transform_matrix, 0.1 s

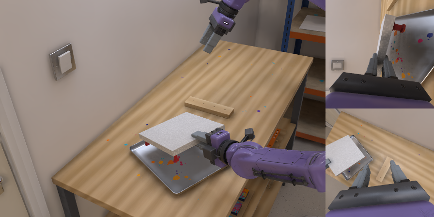R 576 -158 281, 48 13 -87, 26 -96 0, 58. L 574 164 122, 68 -68 -28, -20 20 -96, 17. Base. Camera 503 1014 819, 17 -81 -56, -98 -17 -5
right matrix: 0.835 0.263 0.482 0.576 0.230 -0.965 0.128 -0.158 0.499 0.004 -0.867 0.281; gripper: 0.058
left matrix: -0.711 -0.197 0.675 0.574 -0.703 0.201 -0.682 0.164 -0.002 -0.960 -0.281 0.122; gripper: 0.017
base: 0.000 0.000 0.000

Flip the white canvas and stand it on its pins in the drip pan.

left matrix: -0.710 -0.193 0.677 0.574 -0.704 0.197 -0.683 0.161 -0.001 -0.961 -0.276 0.102; gripper: 0.000
